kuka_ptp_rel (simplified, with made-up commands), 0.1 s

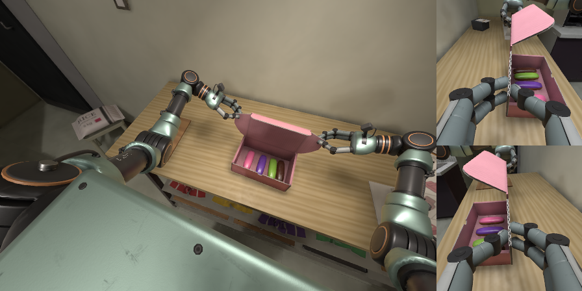R joints 40 17 58 80 -101 4, 607 -172 198, 1 91 -40, 100 -1 0, 0, tips 0 -7 143, 12 8 145, -12 8 145. L joints 39 16 60 79 -100 5, 606 161 197, 1 -91 -41, -100 -1 0, 0, tips 0 7 143, 12 -8 145, -12 -8 145. Torso joints 766. Base. Camera 122 29 696, 51 23 -83, 41 -91 0

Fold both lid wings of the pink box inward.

R: PTP_REL {A1 -4.10, A2 0.94, A3 6.21, A4 0.73, A5 4.33, A6 4.19}
L: PTP_REL {A1 -3.98, A2 0.89, A3 6.25, A4 0.24, A5 4.08, A6 4.31}
